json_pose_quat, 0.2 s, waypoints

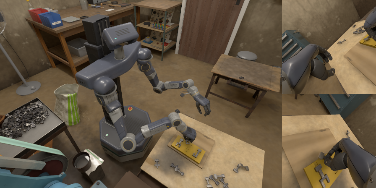R 561 -19 509, 0 0 -100, 90 43 0, 0, tips 15 37 124, 16 56 126, 6 44 66, -10 41 58, -20 38 54. L 593 186 582, 39 -16 -91, -84 35 -42, 27, tips 15 -26 124, 23 -67 125, 6 -68 125, -10 -41 66, -21 -39 60. Base. Camera 601 -646 1424, -40 62 -67, 85 53 -2
{"right": {"position": [0.561, -0.019, 0.509], "rotation": [0.000, 0.536, 0.844, -0.002], "gripper": 0.000, "thumb": [0.015, 0.037, 0.124], "index": [0.016, 0.056, 0.126], "middle": [0.006, 0.044, 0.066], "ring": [-0.010, 0.041, 0.058], "little": [-0.020, 0.038, 0.054]}, "left": {"position": [0.593, 0.186, 0.582], "rotation": [0.120, -0.543, 0.812, -0.179], "gripper": 0.027, "thumb": [0.015, -0.026, 0.124], "index": [0.023, -0.067, 0.125], "middle": [0.006, -0.068, 0.125], "ring": [-0.010, -0.041, 0.066], "little": [-0.021, -0.039, 0.060]}, "base": [0.000, 0.000, 0.000]}

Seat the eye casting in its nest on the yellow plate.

{"right": {"position": [0.568, -0.029, 0.511], "rotation": [0.000, 0.600, 0.800, -0.003], "thumb": [0.017, 0.054, 0.117], "index": [0.019, 0.039, 0.119], "middle": [0.006, 0.044, 0.067], "ring": [-0.010, 0.040, 0.058]}, "left": {"index": [0.024, -0.067, 0.125]}}
